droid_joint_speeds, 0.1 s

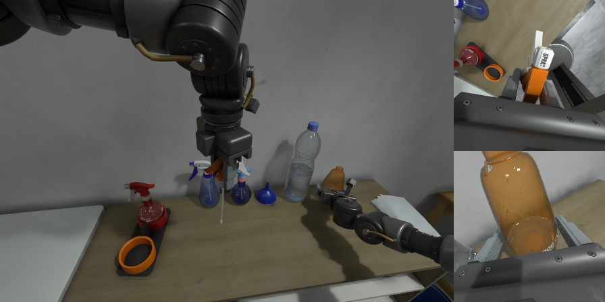R joints 63 41 -97 76 13 -45 -88, 757 -368 45, 92 -17 -36, -18 -98 0, 93. L joints 136 7 -107 104 -68 43 138, 430 45 361, 0 0 -100, -77 -64 0, 32. Torso joints 673. Camera 129 8 629, 83 8 -56, 10 -100 0

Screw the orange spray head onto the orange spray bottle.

[0.00, 0.00, 0.00, 0.00, 0.00, 0.00, 0.00, 0.36, 0.00, 0.00, 0.00, 0.00, 0.00, 0.00, 0.00, 1.00, 0.000]
